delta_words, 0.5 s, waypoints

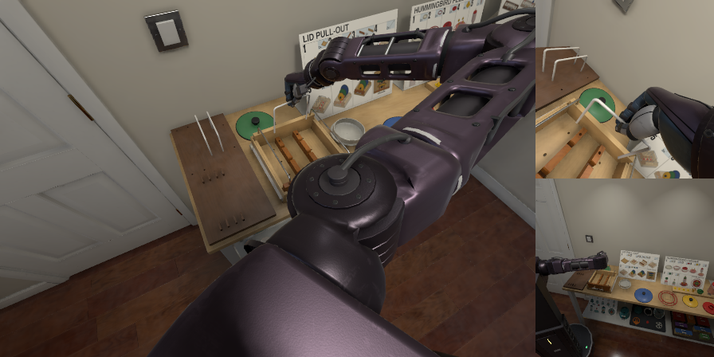R 68 421 508, -6 100 3, -55 -5 83, 0, tips 13 34 104, 17 43 105, 3 41 105, -10 38 102, -23 43 91. Base. Head -56 59. Camera 622, 0 86 51, 100 0 0

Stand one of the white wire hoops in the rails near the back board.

R right 6 down 57 near 1 cw 2 open 1t501505498i500498499m500500500r500500500l500500501 B500500500
